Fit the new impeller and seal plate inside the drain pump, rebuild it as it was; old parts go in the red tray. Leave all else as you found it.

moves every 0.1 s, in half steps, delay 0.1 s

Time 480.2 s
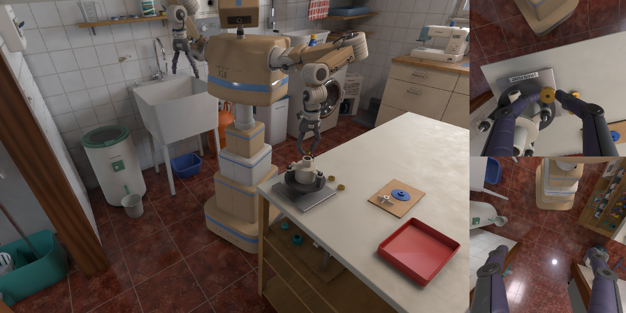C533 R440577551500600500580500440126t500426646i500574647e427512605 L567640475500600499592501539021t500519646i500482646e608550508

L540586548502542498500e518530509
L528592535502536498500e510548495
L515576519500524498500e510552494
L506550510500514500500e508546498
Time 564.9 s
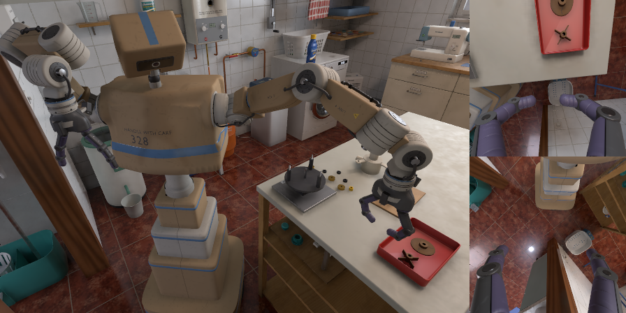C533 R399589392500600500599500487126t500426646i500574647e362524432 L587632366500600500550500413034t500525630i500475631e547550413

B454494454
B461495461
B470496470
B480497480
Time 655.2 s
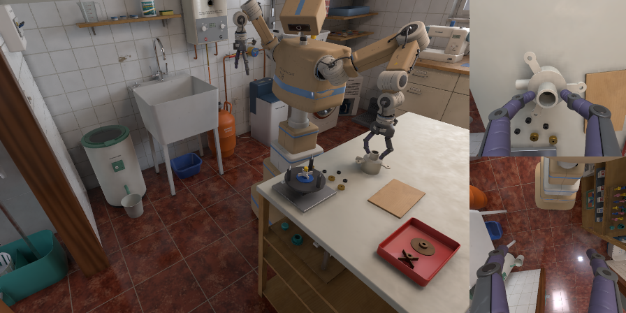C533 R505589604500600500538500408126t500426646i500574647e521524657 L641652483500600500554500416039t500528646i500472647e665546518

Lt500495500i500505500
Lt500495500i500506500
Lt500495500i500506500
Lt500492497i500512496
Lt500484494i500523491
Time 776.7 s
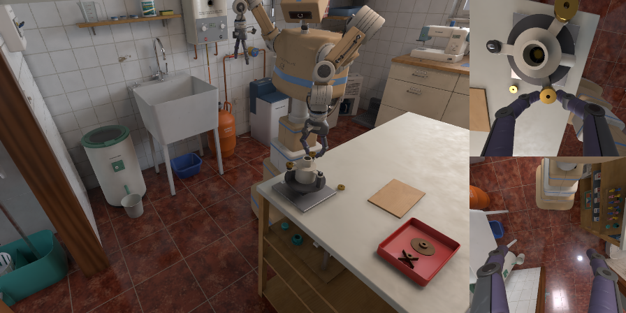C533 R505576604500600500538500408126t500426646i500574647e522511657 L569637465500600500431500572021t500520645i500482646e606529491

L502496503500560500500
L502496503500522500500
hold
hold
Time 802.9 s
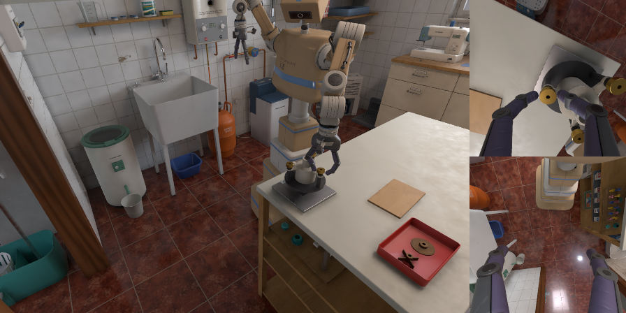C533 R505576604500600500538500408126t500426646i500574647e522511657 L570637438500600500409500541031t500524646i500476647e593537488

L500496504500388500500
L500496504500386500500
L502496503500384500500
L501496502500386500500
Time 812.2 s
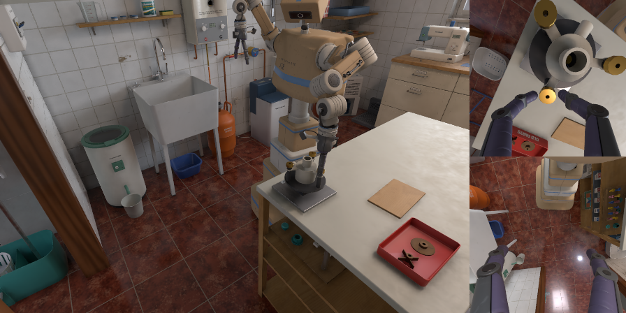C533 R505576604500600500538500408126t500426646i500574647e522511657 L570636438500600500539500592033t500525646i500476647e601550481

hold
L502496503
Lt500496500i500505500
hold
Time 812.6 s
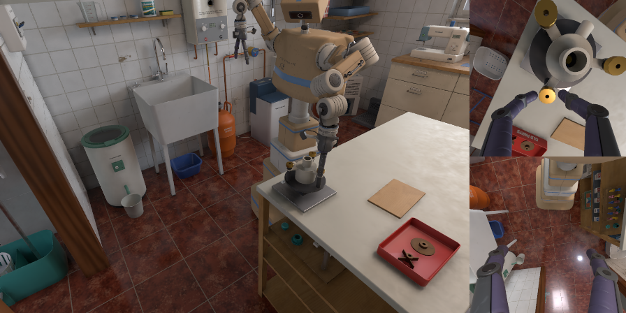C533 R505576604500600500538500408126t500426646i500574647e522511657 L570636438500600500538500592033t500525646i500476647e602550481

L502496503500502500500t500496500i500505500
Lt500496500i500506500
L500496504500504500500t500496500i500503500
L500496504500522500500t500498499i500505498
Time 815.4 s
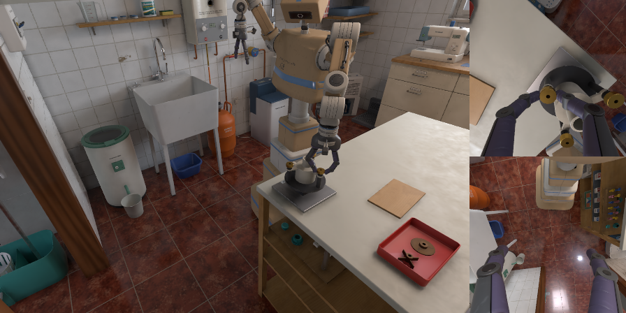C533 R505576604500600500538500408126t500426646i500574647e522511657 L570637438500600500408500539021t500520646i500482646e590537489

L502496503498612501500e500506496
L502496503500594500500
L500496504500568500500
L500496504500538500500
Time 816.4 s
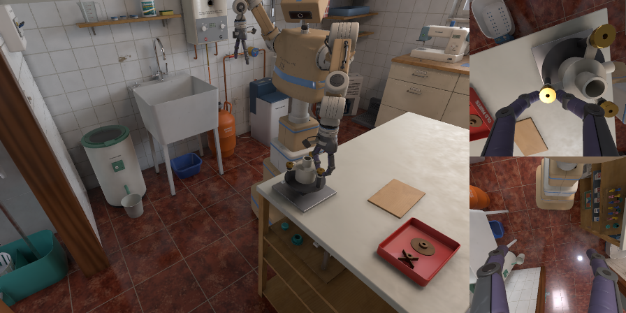C533 R505576604500600500538500408126t500426646i500574647e522511657 L570637438500600501468499595021t500520646i500482646e589537490

Lt500503500i500497500
L499492503t500505500i500495500
L499472503500498500500t500517500i500483500
L502446503500490500500t500521500i500476499
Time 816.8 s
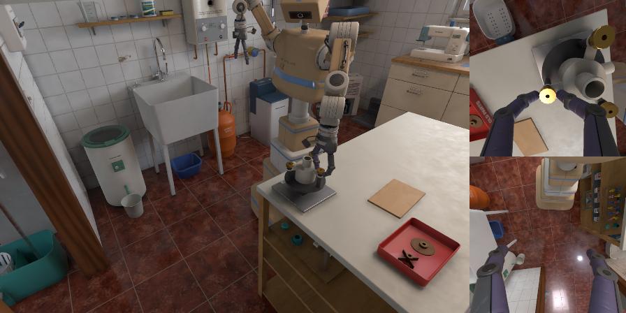C533 R505576604500600500538500408126t500426646i500574647e522511657 L570637438500600500468500595027t500522646i500479647e589537490

L503416508500456500500t500516500i500482500
L503396512500418500500
L502396522500400500500e534458521
L500406533502394499500e539470513
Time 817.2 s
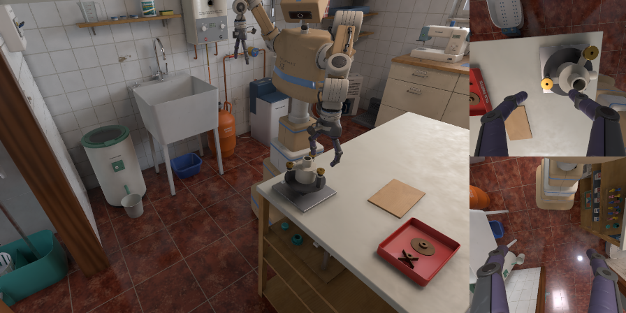C533 R505576604500600500538500408126t500426646i500574647e522511657 L570621439499600500440500580069t500543646i500458647e593528494

L498426553502388499500e545478507
L498450575502388499500e551490498
L499480593503390498500e562504489
L500504602503396498500
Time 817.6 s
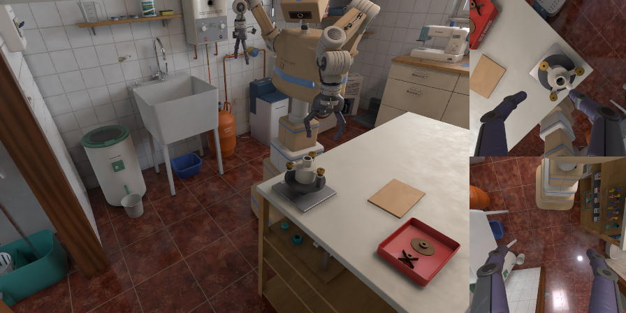C533 R505576604500600500538500408126t500426646i500574647e522511657 L569605448499600499401499512070t500543646i500457647e605522496

L500514585501422497500
L499512562501450497500
L499506536502474499500
hold
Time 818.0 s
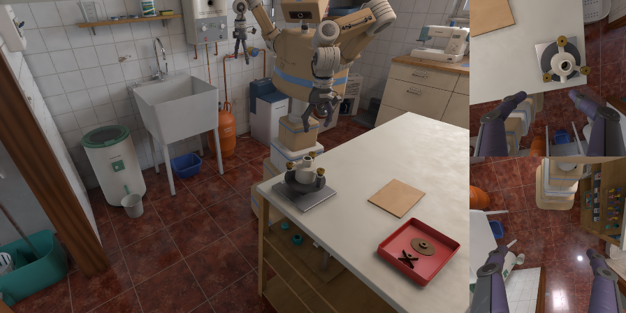C533 R505576604500600500538500408126t500426646i500574647e522511657 L569607464500600499409499458070t500543646i500457647e616523494

hold
hold
L502498503
hold
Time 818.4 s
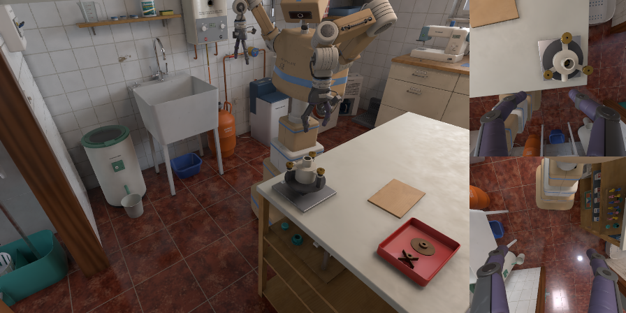C533 R505576604500600500538500408126t500426646i500574647e522511657 L569608467500600500413500451070t500543646i500457647e616524494

hold
hold
hold
hold
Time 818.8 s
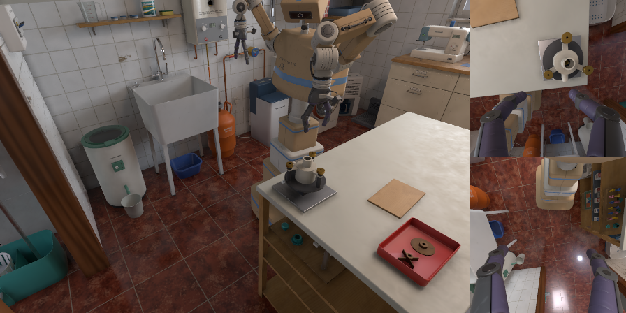C533 R505576604500600500538500408126t500426646i500574647e522511657 L569608467500600500413500452070t500543646i500457647e616524494

hold
hold
hold
hold
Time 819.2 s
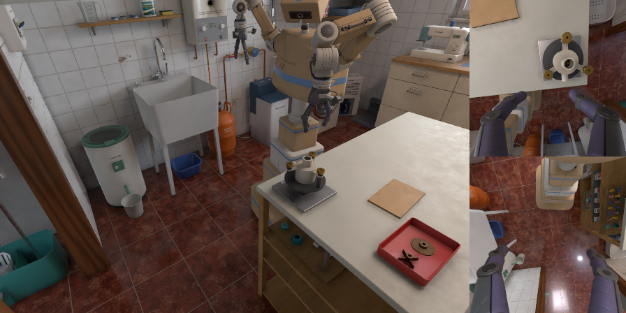C533 R505576604500600500538500408126t500426646i500574647e522511657 L569608467500600500413500452070t500543646i500457647e616524494

done
